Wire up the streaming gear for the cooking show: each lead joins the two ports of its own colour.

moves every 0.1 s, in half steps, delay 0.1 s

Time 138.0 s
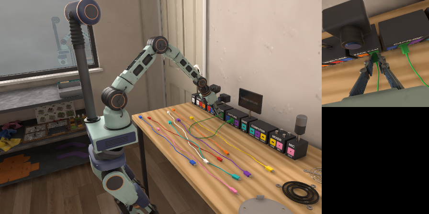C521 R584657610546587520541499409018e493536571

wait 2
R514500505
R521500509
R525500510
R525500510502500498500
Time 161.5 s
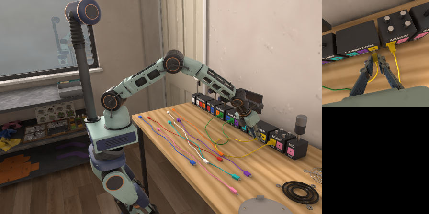C521 R617657529546587520541499409018e511549519

hold
hold
R506500502
R512500503
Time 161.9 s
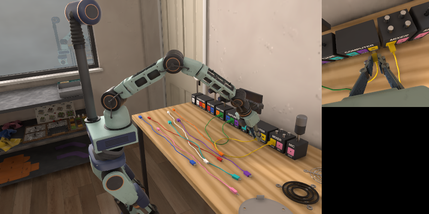C521 R617657529546587520541499409018e511549519

R514500505
R512500505
R512498505
R514498505
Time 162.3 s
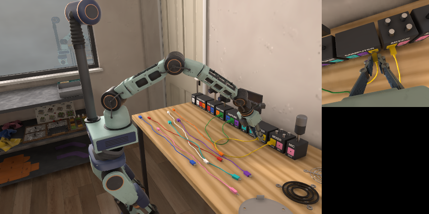C521 R619657530545587520541499409018e512551520

R512500505
hold
hold
R516502507
R523502511
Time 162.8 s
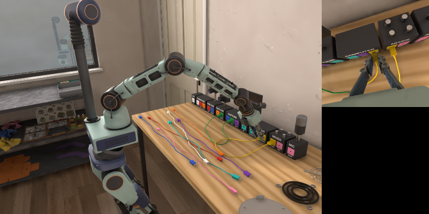C521 R620657530545587520541500409018e513552520

R525502510
R527502510502500496500
R527502510
R519502509
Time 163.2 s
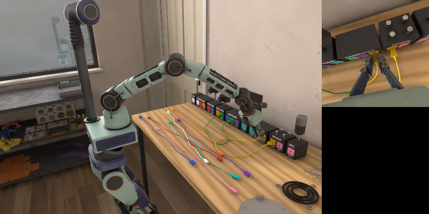C521 R621657530544588520541500409018e514554521

R510502505
R502502502
R498502498
R494502498
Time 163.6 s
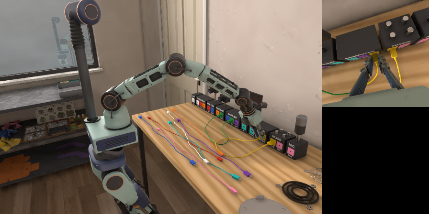C521 R621657530545587520541500409018e513553521

hold
hold
R496500498500500502511
hold
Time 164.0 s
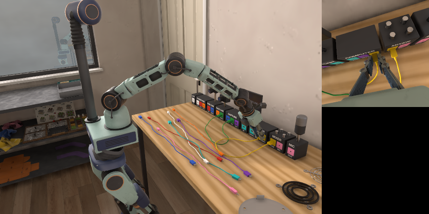C521 R621657530546586520541500409018e513552520

hold
hold
R498500502500500500494
R488492505
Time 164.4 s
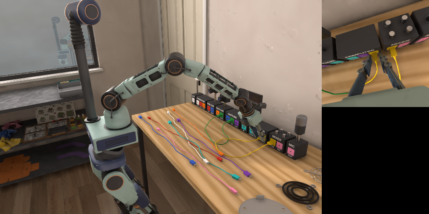C521 R621657530545587520541500409029e513552520

R477480510500498500500
R457468525500492500500
R439464546500484500500
R432466558500478500500
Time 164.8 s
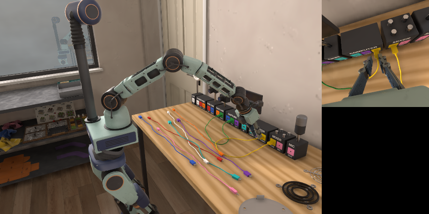C521 R615654533545587522543500410023e509546520

R430474569500472502500e464452504
R431482577500470502500
R431486583500468500500
R433490582500468500500
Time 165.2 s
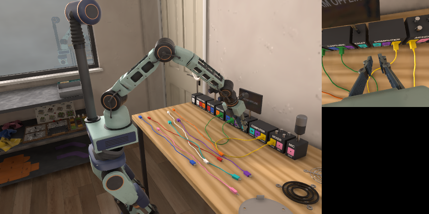C521 R600647547541586529560499420023e501534520

R437490584502470502500
R437492586502470502500
R437496584500470502500
R437496584500470502500
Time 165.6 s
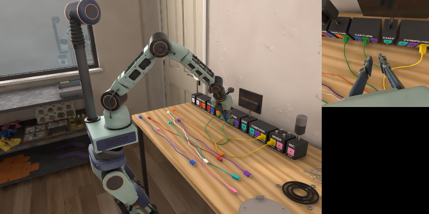C521 R585645565533586538576499436023e496529521

R437498588500468502500
R437498588500468500500
R439500588500470500500
R439500588502470502500
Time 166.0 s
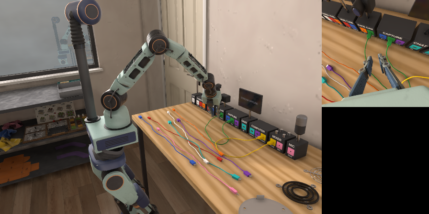C521 R571645584523587544589499455023e494527524

R439502588502470502500
R441504586500470500500
R439504588500470500500
R439504588500470500500
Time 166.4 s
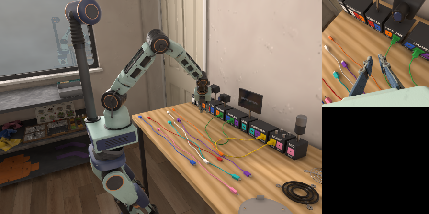C521 R558645603512587548597499476023e495527530

R441504586500470500500
R441506588502470502500
R443508588502470502500e513516545
R443510588500470500500e511516551
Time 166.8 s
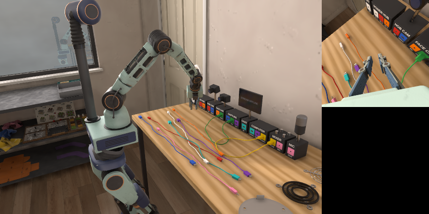C521 R544646622501587550600500499023e497529538

R441510588500470500500e513520551
R441512588500470500500
R443514588502470500500
R445518586502470500500
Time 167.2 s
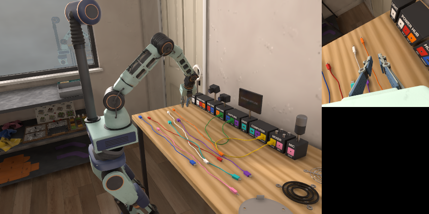C521 R531648641489587548597500522023e500533550

R447520582500472500500
R454524571500478500500
R464526556502482500500
R478520533502490500500
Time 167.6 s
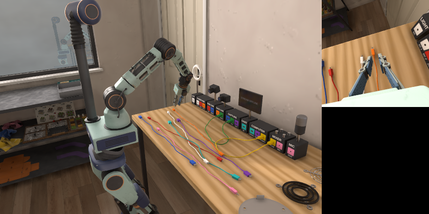C521 R519653659479587545591500542023e502541563

R491512517502496500500
R498506506
hold
hold
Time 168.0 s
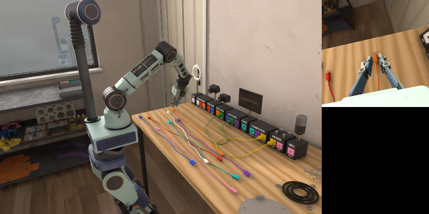C521 R516656664476586544588500547023e503545567

hold
R496508500498508500500
R494518500498514500500
R492530501500516498500
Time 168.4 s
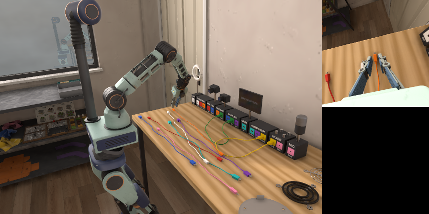C521 R516658664478587545590501544023e503545567

R494538500500514498500
R496530500500508500500
R500518500
R500508500
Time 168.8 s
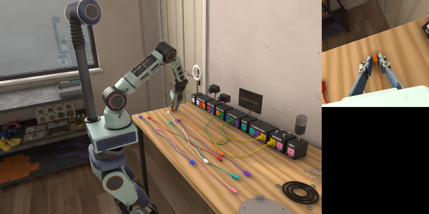C521 R515664664482587547593500536023e503546569

R500504500
R500504500498500500490
R500504500498500500490
R500504500500500500479
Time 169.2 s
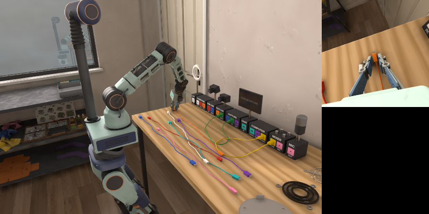C521 R515664664482587546593500536017e503546569

hold
hold
hold
hold
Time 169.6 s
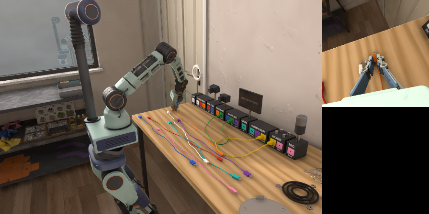C521 R515664664482587547593500536012e503546569

hold
R500492498500502500500
R502480498500506500500
R504466498500516500500
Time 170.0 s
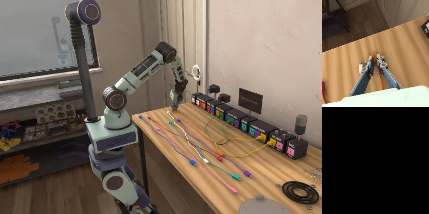C521 R515663664483587547594500535012e503546569

R508458496500524500500
R514460495500530500500
R518464493498534500500
R519468491498536500500
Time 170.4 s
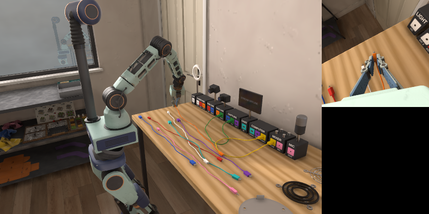C521 R517655663492587549599500516012e497537567

R521470491500536500500
R527472488500538500500
R531476486500538500500
R531480488500536500500
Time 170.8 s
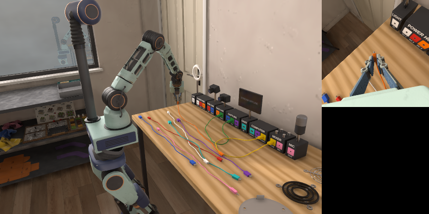C521 R523648661506587550599500487012e488529568

R533484488500536500500
R537488488500538500500
R537492488500538498500
R537496488498536498500
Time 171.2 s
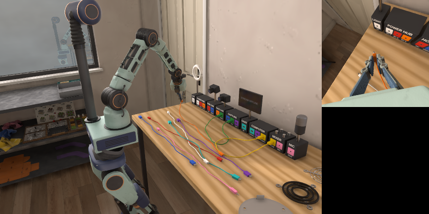C521 R530645658520586546592501460012e480525572

R539500487498538500500
R539504489500538500500
R537508490500536498500
R538510492500536498500
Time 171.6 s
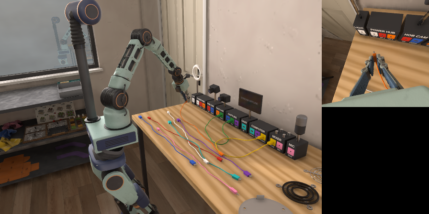C521 R539645655532587539577500436012e472525580

R538512496500538500500
R538518496498538500500
R536520498498536498500
R536522500500532498500
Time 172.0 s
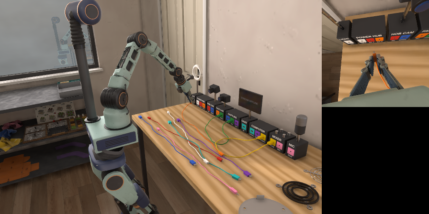C521 R547648654541587528556500417012e465531592

R536526502500526498500
R536532504500516498500
R533532508
R524522504502502500500
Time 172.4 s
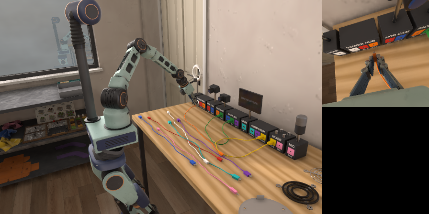C521 R555654655546586520542499409012e463541602

R514512503
R504506502500500500500
hold
hold
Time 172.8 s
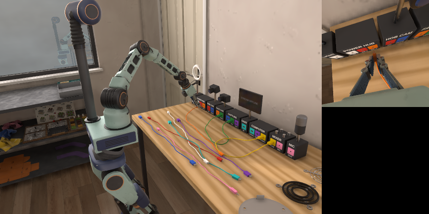C521 R558657656546586520541500409012e466544604

hold
hold
R506498502
R512496503
R514498503
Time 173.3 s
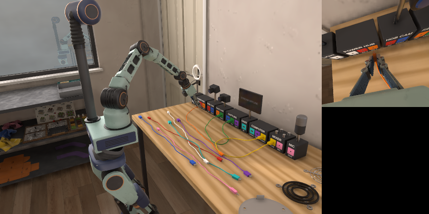C521 R559657656546586521541500409012e466545604

R512500503
R510500505e502508504
R510500505e502510506
R512500505e504508504
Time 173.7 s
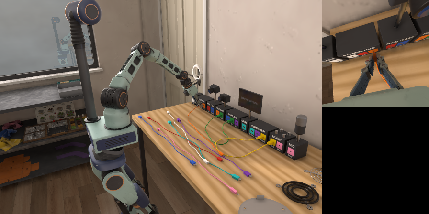C521 R561657657546586521541500409012e468546604

R514500505
R510500503
hold
R508500501502500498500
hold
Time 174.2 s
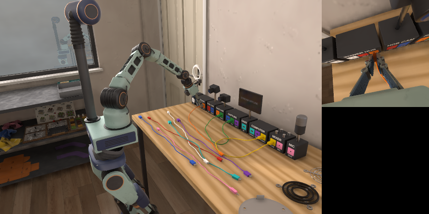C521 R562656658546587520541499409012e469548605

hold
R514500505
R520500507
R525500508
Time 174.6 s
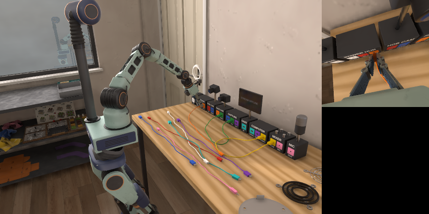C521 R563656658545587520541500409012e469548605

R522500507
R520500507
hold
R512500503
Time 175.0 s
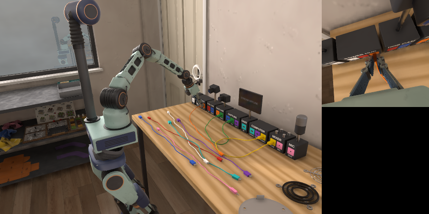C521 R563656658545587520541500409012e470549605

R504500500
R500500498
R498500496
R498500496
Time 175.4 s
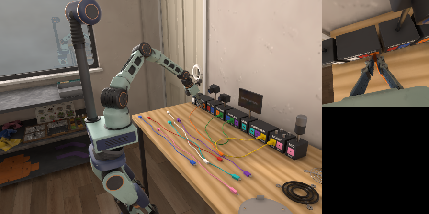C521 R563657658546586521541500409012e469548605

hold
hold
R498500496500500500511
hold
hold
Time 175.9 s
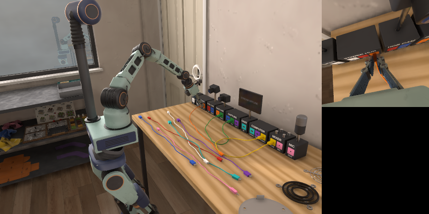C521 R563657658546586521541500409014e469547604

hold
R496494496
R491486487498502500500
R486474465498506500500
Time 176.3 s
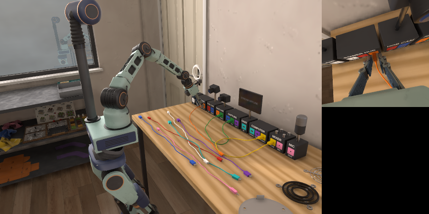C521 R563656657546586521541500409023e469547604

R478466441500512500500
R479462419500520500500
R484470407500526502500
R490480398500532502500
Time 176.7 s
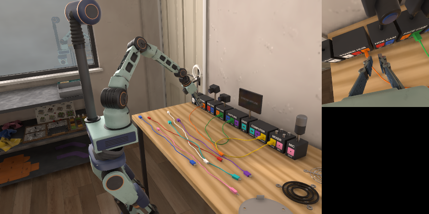C521 R559649645548586517533500406023e463538600

R493486394498534502500
R497488392498534500500
R499490392498532500500
R501494392498532500500
